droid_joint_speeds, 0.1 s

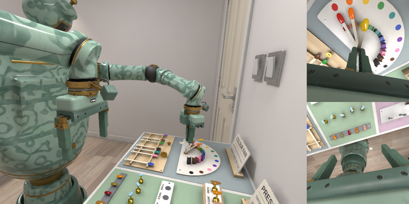R joints 123 40 -103 126 136 -98 113, 385 -141 180, 0 0 -100, 0 -100 0, 110. L joints 101 31 -103 73 123 -94 109, 595 214 59, -1 -1 -100, 64 -77 0, 7. Torso joints 273. Base. Camera 653 -420 366, -32 92 -23, 94 34 2

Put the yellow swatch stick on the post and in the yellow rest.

[0.00, -0.01, 0.00, 0.00, 0.00, 0.00, 0.01, 0.00, -0.06, -0.05, 0.02, -0.28, 0.01, 0.04, 0.04, 0.94, 0.000, 0.000, 0.000, 0.00]
